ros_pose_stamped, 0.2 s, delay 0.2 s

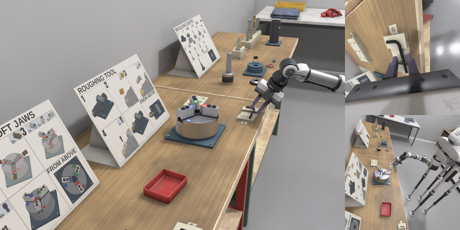R 639 -224 36, 50 2 -86, -86 -3 -50, 24. Base. Camera 378 1203 688, 37 -82 -43, -91 -41 -1
pose: {position: {x: 0.6393, y: -0.2242, z: 0.0358}, orientation: {x: -0.693, y: 0.672, z: -0.180, w: 0.188}}
gripper: {position: 0.0244}
base: {forward: 0.0000, left: 0.0000, turn_left: 0.000}

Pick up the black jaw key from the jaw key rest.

pose: {position: {x: 0.6468, y: -0.2234, z: 0.0237}, orientation: {x: -0.693, y: 0.672, z: -0.181, w: 0.188}}
gripper: {position: 0.0204}
base: {forward: 0.0001, left: 0.0000, turn_left: 0.000}
